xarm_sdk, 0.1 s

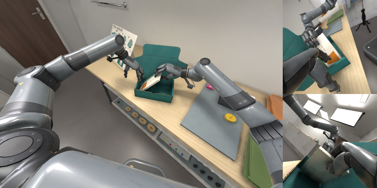R 607 29 940, 4 72 -69, 5 69 72, 5, tips 18 39 121, 25 60 125, 6 60 124, -14 60 122. L 594 190 915, 0 5 -100, -3 100 5, 83, tips 16 3 124, 28 -95 127, 6 -97 125, -17 -97 121. Base. Camera 126 19 1317, 63 16 -76, 24 -97 0
right.set_servo_cartesian([607.0, 28.8, 939.6, 133.9, -0.2, 176.3])
right.set_gripper_position(46)
right.move_thumb(18.2, 38.6, 121.4)
right.move_index(24.7, 60.3, 124.5)
right.move_middle(5.6, 60.3, 124.3)
right.move_ring(-13.7, 60.1, 122.4)
left.set_servo_cartesian([594.0, 189.7, 914.6, 177.3, 0.1, -178.4])
left.set_gripper_position(733)
left.move_thumb(16.4, 3.5, 123.7)
left.move_index(27.9, -94.6, 126.8)
left.move_middle(5.6, -97.1, 124.7)
left.move_ring(-17.1, -97.0, 121.4)
base.move(0.0, 0.0, 0.0)

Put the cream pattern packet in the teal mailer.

right.set_servo_cartesian([607.5, 18.3, 922.9, 134.9, 0.1, 177.5])
right.set_gripper_position(0)
right.move_thumb(18.7, 41.5, 120.0)
right.move_index(24.7, 57.8, 123.5)
right.move_middle(5.6, 59.3, 123.9)
left.set_servo_cartesian([592.8, 186.5, 896.4, 177.3, 0.1, -178.4])
left.set_gripper_position(736)
left.move_thumb(15.9, 4.0, 123.1)
left.move_index(28.1, -98.7, 124.3)
left.move_middle(5.6, -97.1, 124.6)
left.move_ring(-16.9, -97.2, 121.4)
base.move(0.1, 0.0, 0.0)
